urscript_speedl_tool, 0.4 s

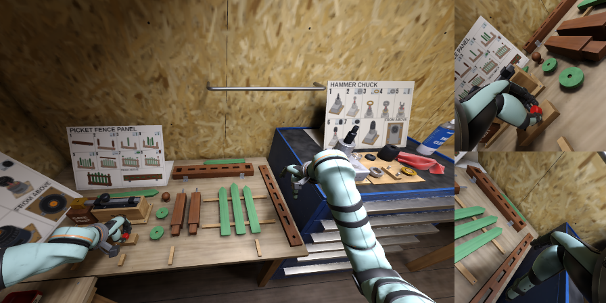R 230 426 358, 0 100 0, -16 0 99, 81, tips 13 -10 103, 18 89 104, 3 90 105. L -344 562 240, 0 100 0, 7 0 -100, 11, tips 13 -26 104, 20 -50 105, 5 -50 105. Base. Camera 614, 1 61 79, 100 -2 0

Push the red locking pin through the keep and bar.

speedl(in_tool([0.000, 0.000, 0.000, 0.00, 0.00, 0.00]), a=5) # right
rq_move(0) # right
set_thumb([0.000, 0.000, 0.000]) # right
set_index([0.000, 0.000, 0.000]) # right
set_middle([0.000, 0.000, 0.000]) # right
speedl(in_tool([-0.002, -0.002, -0.141, 0.00, 0.00, 0.00]), a=5) # left
rq_move(255) # left
set_thumb([0.000, 0.000, 0.000]) # left
set_index([0.000, 0.000, 0.000]) # left
set_middle([0.000, 0.000, 0.000]) # left
set_base([0.000, 0.000, 0.000])
